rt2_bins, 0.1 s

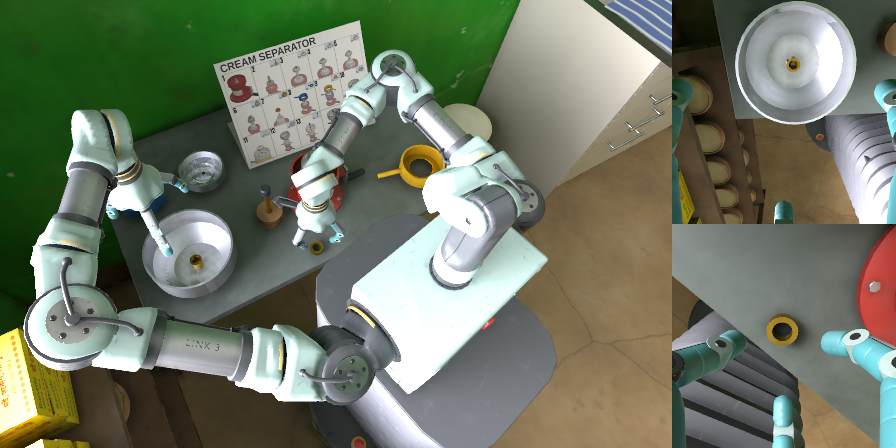R 347 11 83, -1 0 -100, 6 -100 0, 66, tips 0 -41 146, 35 20 146, -36 20 146. L 492 298 301, 0 0 -100, 27 -96 0, 142, tips 0 82 147, 72 -41 147, -71 -41 147. Base. Camera -47 325 1055, 35 -33 -88, -65 -76 3

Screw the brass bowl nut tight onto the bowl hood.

0 128 128 125 128 128 130 136 128 128 128 128 128 128 128 128 128 128 128 128 128 128 128 0 128 128 128 128 128 128 128 128 128 128 128 128
